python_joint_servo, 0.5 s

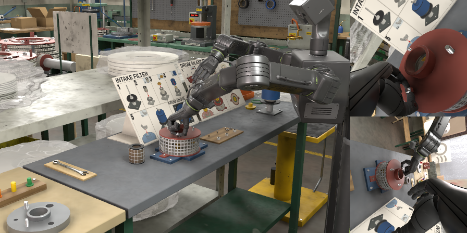R joints 95 59 -78 124 82 -57 -21, 491 -124 232, 53 -8 -84, 15 99 0, 72, tips 13 -3 104, 18 82 105, 4 81 105, -11 82 102, -23 82 89. L joints 111 41 -125 109 61 -45 51, 557 143 84, 8 17 -98, -87 49 2, 2, tips 15 -29 90, 15 -51 91, 6 -36 55, -8 -34 50, -18 -33 45. Torso joints 642. Base. Camera 387 1690 614, 11 -95 -28, -99 -12 1
right.servo_j([1.659, 1.026, -1.368, 2.172, 1.436, -1.000, -0.375])
right.gripper.move(0.072)
right.move_thumb(0.013, -0.003, 0.104)
right.move_index(0.018, 0.082, 0.105)
right.move_middle(0.004, 0.081, 0.105)
right.move_ring(-0.011, 0.082, 0.102)
right.move_little(-0.023, 0.082, 0.089)
left.servo_j([1.941, 0.709, -2.175, 1.900, 1.062, -0.789, 0.892])
left.gripper.move(0.002)
left.move_thumb(0.015, -0.029, 0.090)
left.move_index(0.015, -0.051, 0.091)
left.move_middle(0.006, -0.036, 0.055)
left.move_ring(-0.008, -0.034, 0.050)
left.move_little(-0.018, -0.033, 0.045)
torso.move(0.642)
base.move(0.000, 0.000, 0.000)

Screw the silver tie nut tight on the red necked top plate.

right.servo_j([1.658, 1.027, -1.368, 2.172, 1.434, -0.999, -0.375])
right.move_thumb(0.013, -0.004, 0.104)
right.move_index(0.018, 0.082, 0.104)
right.move_middle(0.004, 0.082, 0.105)
right.move_ring(-0.010, 0.081, 0.102)
left.servo_j([1.914, 0.444, -2.144, 1.775, 1.163, -1.368, 1.752])
left.gripper.move(0.005)
left.move_thumb(0.015, -0.028, 0.090)
left.move_index(0.015, -0.052, 0.091)
left.move_middle(0.005, -0.036, 0.059)
left.move_ring(-0.008, -0.034, 0.053)
left.move_little(-0.018, -0.033, 0.048)
base.move(0.000, 0.000, 0.001)
